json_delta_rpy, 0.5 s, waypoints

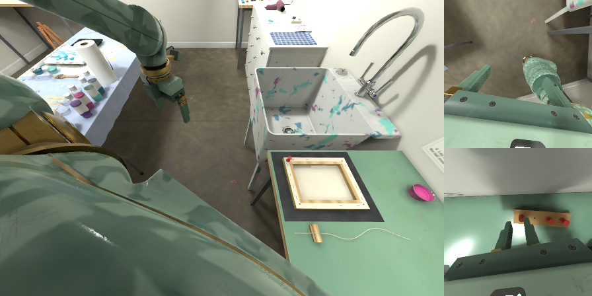R 359 -695 79, 13 -12 -98, -70 -71 -1, 25. L 326 378 226, 0 0 -100, 0 -100 0, 110. Base. Head 35 57. Camera 117 40 561, 45 31 -84, 57 -82 0

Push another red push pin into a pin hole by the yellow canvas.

{"right": {"position": {"x": -3.5, "y": -7.1, "z": -8.6}, "rotation": {"roll": -0.5, "pitch": 0.2, "yaw": -1.3}}, "left": {"position": {"x": 0.2, "y": 0.4, "z": -0.2}}}
